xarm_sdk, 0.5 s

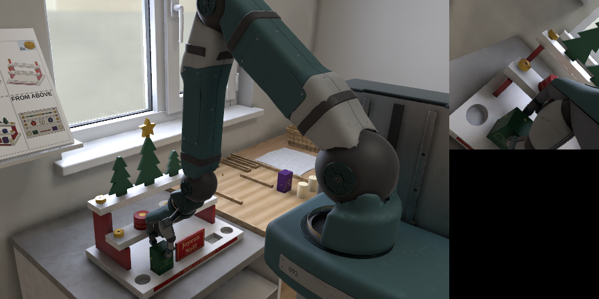R 89 -433 880, -1 0 -100, 4 -100 0, 18, tips 15 23 124, 15 68 126, 7 45 62. Base. Camera 572 221 1439, -68 -64 -35, -70 72 3
arm.set_servo_cartesian([88.8, -432.8, 879.8, -179.7, 0.4, 2.4])
arm.set_gripper_position(161)
arm.move_thumb(15.0, 23.3, 124.2)
arm.move_index(14.7, 68.0, 125.6)
arm.move_middle(6.9, 45.1, 62.4)
base.move(0.0, 0.0, 0.0)

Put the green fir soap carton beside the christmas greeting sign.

arm.set_servo_cartesian([88.3, -433.3, 871.7, -179.7, 0.3, 2.4])
arm.set_gripper_position(26)
arm.move_thumb(15.3, 29.8, 122.6)
arm.move_index(15.7, 60.4, 123.6)
arm.move_middle(6.9, 45.1, 62.3)
base.move(0.1, 0.0, 0.0)
